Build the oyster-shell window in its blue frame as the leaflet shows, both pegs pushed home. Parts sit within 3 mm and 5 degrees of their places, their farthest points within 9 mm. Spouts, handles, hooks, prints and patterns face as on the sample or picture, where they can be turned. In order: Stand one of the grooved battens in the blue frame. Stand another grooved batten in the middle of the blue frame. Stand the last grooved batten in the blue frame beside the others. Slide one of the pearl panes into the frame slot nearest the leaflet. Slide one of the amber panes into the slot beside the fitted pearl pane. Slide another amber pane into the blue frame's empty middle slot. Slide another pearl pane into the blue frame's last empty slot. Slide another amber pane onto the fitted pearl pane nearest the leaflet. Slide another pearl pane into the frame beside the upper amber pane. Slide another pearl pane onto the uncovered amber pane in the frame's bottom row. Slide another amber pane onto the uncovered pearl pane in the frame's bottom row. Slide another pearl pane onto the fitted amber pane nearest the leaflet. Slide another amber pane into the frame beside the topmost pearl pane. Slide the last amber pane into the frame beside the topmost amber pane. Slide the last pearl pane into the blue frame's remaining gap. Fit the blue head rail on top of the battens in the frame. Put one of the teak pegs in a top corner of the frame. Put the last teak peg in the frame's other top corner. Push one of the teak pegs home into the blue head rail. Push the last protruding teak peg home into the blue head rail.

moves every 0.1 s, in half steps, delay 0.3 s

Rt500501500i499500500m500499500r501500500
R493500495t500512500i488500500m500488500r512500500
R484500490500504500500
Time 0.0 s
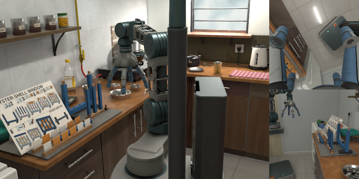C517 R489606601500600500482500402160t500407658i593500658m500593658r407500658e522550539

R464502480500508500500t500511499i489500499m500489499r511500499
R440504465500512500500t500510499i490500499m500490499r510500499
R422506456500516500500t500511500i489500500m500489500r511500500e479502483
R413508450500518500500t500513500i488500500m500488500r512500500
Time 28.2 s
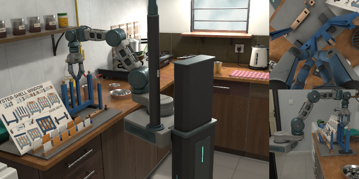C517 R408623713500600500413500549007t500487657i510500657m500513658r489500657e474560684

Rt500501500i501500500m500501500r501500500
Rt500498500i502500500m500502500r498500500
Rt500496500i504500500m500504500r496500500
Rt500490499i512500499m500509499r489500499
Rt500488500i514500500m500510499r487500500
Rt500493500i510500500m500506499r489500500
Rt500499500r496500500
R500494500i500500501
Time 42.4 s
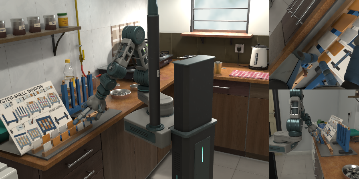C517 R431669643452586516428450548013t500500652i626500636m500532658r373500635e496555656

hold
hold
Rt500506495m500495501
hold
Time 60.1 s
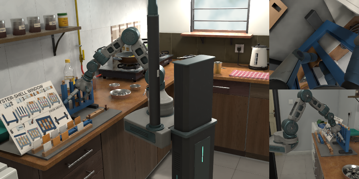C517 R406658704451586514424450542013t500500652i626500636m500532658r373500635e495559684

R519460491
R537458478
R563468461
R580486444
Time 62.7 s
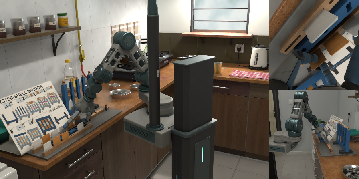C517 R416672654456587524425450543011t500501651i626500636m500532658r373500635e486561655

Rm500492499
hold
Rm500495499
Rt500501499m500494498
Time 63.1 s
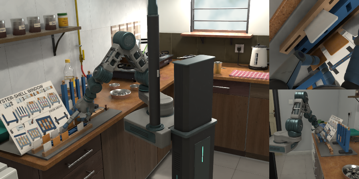C517 R416672654456587524425450543000t500506648i626500636m500524658r373500635e486561655

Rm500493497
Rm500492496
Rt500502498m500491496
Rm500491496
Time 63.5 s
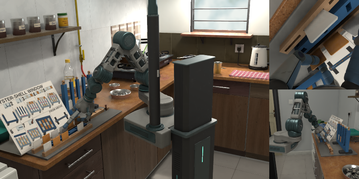C517 R416672654456587524425450543000t500505648i626500636m500521658r373500635e486561655

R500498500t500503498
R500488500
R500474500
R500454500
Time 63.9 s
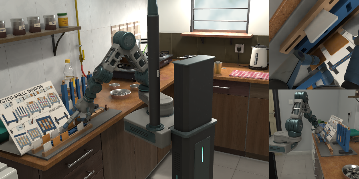C517 R416672654456587524425450543000t500505647i626500636m500520657r373500635e486561655

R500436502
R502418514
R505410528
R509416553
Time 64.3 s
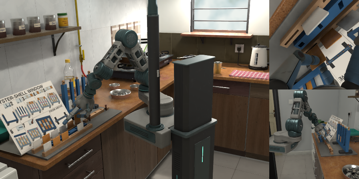C517 R416662654456587524425450543000t500505648i626500636m500520657r373500635e491557659

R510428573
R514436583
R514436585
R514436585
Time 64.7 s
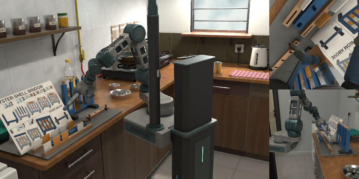C517 R418645664456587524425450543000t500505648i626500636m500520657r373500635e503552668

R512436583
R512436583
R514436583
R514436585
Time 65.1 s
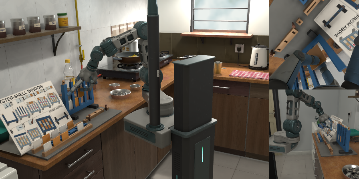C517 R421631682456587524425450543000t500505648i626500636m500520657r373500635e515550676

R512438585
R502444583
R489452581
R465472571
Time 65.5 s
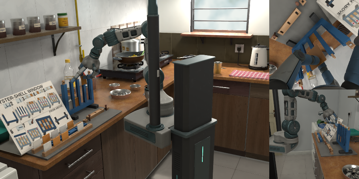C517 R424618700456587524425450543000t500505648i626500636m500520657r373500635e522550678

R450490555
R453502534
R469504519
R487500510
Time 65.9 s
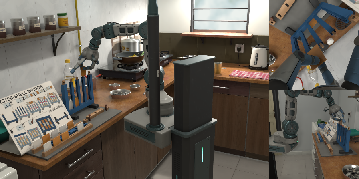C517 R418611715457587524424451543000t500505648i626500636m500520657r373500635e515551681

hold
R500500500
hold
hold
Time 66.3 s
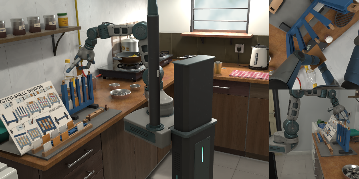C517 R413611718457587524425450543000t500505648i626500636m500520657r373500635e511551682

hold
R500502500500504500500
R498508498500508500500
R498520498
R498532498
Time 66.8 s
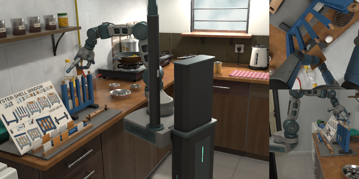C517 R414612718457587525425450543000t500505648i626500636m500520657r373500635e511551682

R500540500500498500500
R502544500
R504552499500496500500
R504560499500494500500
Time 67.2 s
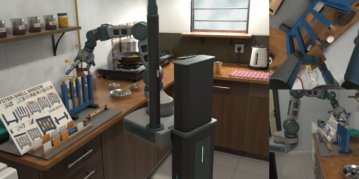C517 R413617717457587526426450545000t500505648i626500636m500520657r373500635e509552682

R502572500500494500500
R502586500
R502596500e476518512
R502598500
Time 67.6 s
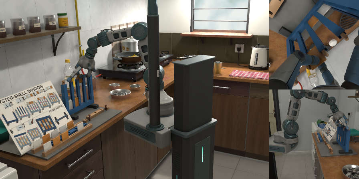C517 R414628717457587525425450543000t500505648i626500636m500520657r373500635e508553683

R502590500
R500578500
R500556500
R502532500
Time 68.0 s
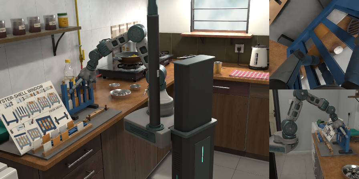C517 R414649717457587524424450542000t500506648i626500636m500520658r373500635e501557685

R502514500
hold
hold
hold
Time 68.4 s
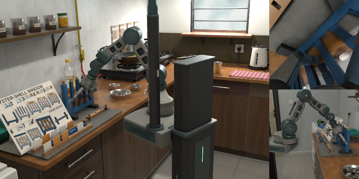C517 R414659717456587524424450542000t500506648i626500636m500520658r373500635e497559686

Rt500490507m500506499
Rt500484510
Rt500480511
Rt500495503m500506500
Rt500506497m500508501
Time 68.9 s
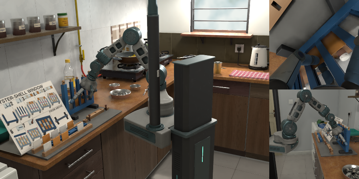C517 R414659717456587524424450542002t500501651i626500636m500522657r373500635e497559686

Rt500511494
hold
Rt500504497
R500500498t500502499
